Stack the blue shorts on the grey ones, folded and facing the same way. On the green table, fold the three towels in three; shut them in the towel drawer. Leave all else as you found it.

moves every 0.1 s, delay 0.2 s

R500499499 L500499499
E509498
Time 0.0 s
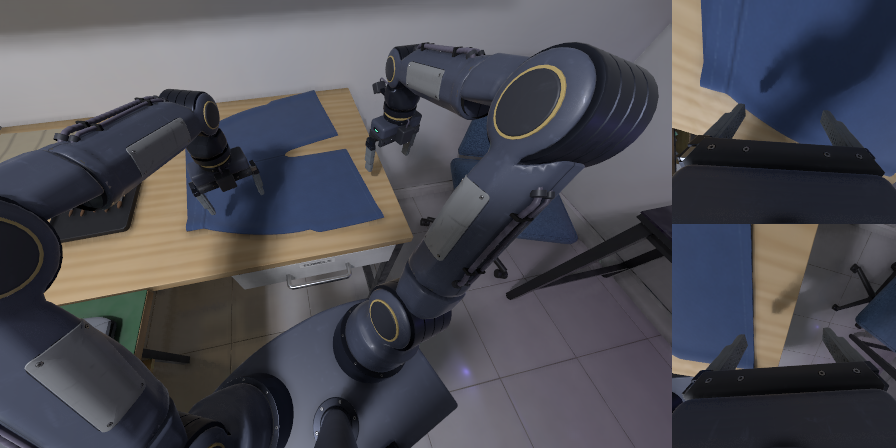C557 R533616374500600500586500551110e551534302 L439619342500600500586500551110e429540266 E470557

E532494
E564488
E597481
E623476
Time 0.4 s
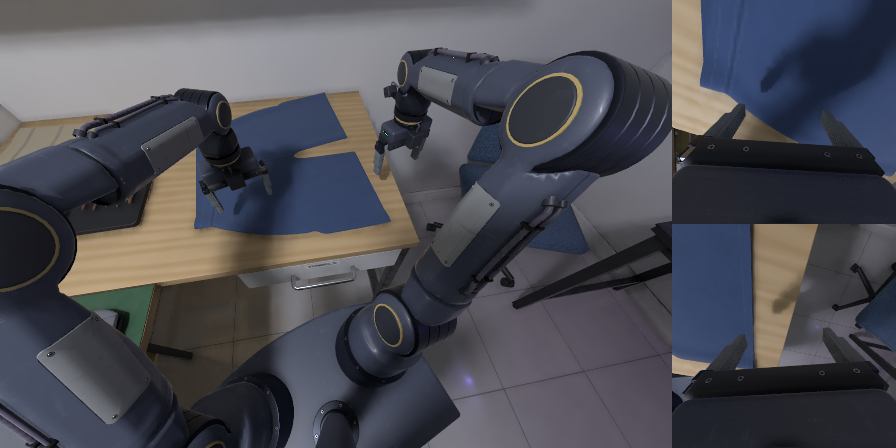C557 R538616373500600500588500548110e554534299 L443619344500600500588500548110e431540269 E472557

E638473
R499499499 E639473
E626476
E600481
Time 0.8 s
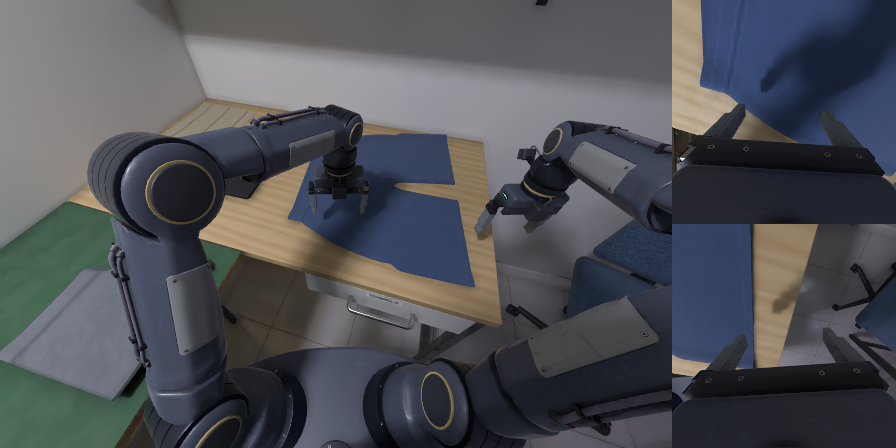C551 R606618330500600500600500495110e581536260 L510621355500600500600500495110e460542298 E503551

E565488
hold
hold
hold
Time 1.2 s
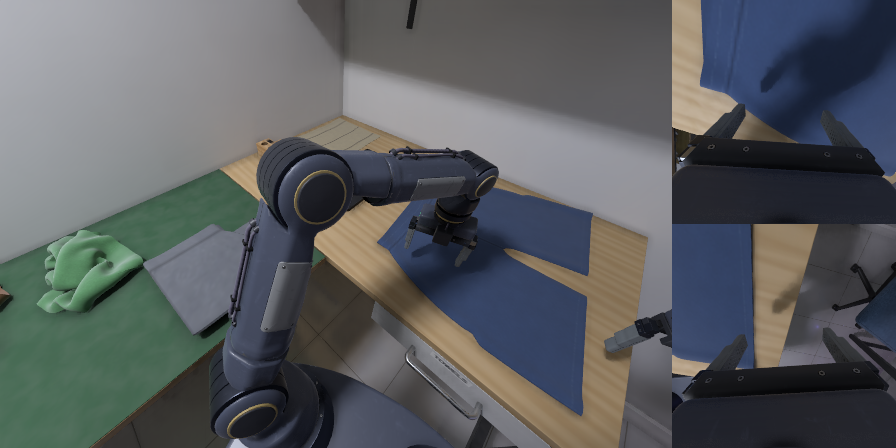C546 R637620278500600500589500455110e586538223 L560623339500600500589500455110e491544307 E527546

hold
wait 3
E511498
E536496
E570492
